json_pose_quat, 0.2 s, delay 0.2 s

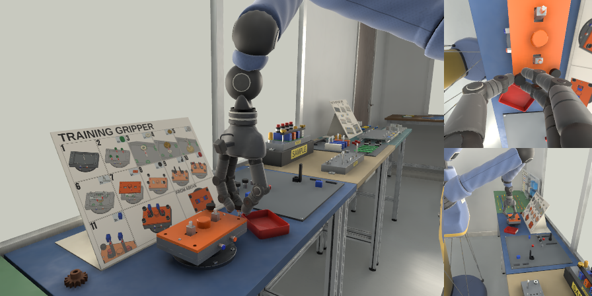R 536 108 94, 4 -1 -100, 99 -11 4, 11, tips 0 -18 176, 15 16 178, -15 16 178. Base. Camera 185 647 342, 59 -79 -19, -80 -60 -1
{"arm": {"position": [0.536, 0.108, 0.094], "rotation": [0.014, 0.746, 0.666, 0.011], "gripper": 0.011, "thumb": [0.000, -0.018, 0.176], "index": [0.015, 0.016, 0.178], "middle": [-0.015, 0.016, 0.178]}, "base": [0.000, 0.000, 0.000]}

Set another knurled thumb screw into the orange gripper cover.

{"arm": {"position": [0.536, 0.108, 0.091], "rotation": [0.013, 0.747, 0.664, 0.012], "gripper": 0.000, "thumb": [0.000, -0.011, 0.174], "index": [0.015, 0.011, 0.176], "middle": [-0.015, 0.009, 0.176]}, "base": [0.000, 0.000, 0.001]}
